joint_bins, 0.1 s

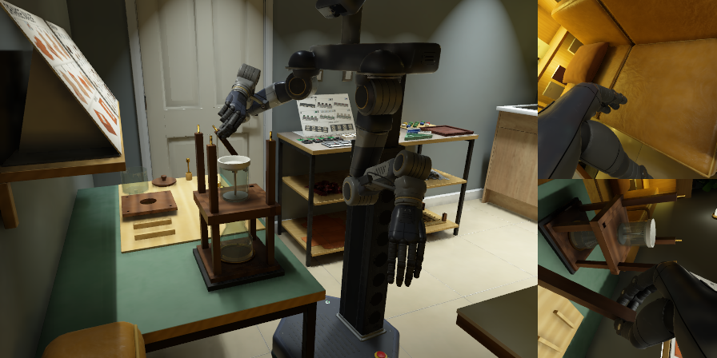R joints 48 69 -67 127 61 -73 -30, 442 -74 308, 66 -5 -75, 8 100 0, 13, tips 15 32 124, 23 60 125, 6 60 125, -10 43 56, -22 42 51. L joints 84 -6 -8 123 17 -84 -27, 223 481 86, 0 0 -100, -70 -72 0, 96, tips 15 12 123, 21 -106 124, 4 -106 125, -13 -107 122, -28 -104 102. Torso joints 615. Base. Camera 810 1046 547, -41 -86 -32, -90 43 0

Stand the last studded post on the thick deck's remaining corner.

114 131 124 134 104 125 142 0 128 128 128 128 128 128 128 128 128 128 128 128 128 128 128 128 128 128 128 128 128 128 255 128 128 128 128 128 128 128 128 128 128 128 128 128 128 128 128 128 128 128
